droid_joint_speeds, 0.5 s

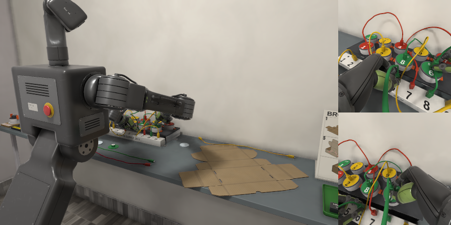R joints 71 20 -88 65 66 -25 65, 649 23 901, 1 64 -77, 100 2 3, 0, tips 15 37 124, 16 58 125, 7 45 63, -11 43 56, -22 41 51. L joints 73 35 -106 100 11 -67 153, 581 118 862, 48 -42 -77, -71 -70 -7, 0, tips 16 -37 123, 16 -57 126, 7 -45 63, -10 -43 56, -22 -42 51. Torso joints 431. Base. Camera -525 -747 1339, 83 49 -26, 50 -86 0

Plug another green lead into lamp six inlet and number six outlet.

[-0.06, -0.02, -0.05, -0.12, 0.31, 0.23, -0.52, 1.00, 0.000, 0.000, 0.000, 0.000, 0.000, 0.000, 0.000, 0.000, -0.002, 0.000, 0.000, 0.000, 0.000, 0.000, 0.000, -0.05, -0.02, -0.12, -0.08, -0.25, 0.12, -0.01, 1.00, 0.000, 0.001, 0.002, 0.000, 0.002, 0.000, 0.000, 0.000, 0.000, 0.000, 0.000, 0.000, -0.001, 0.000, -0.002, -0.001, 0.000, 0.000, 0.000]
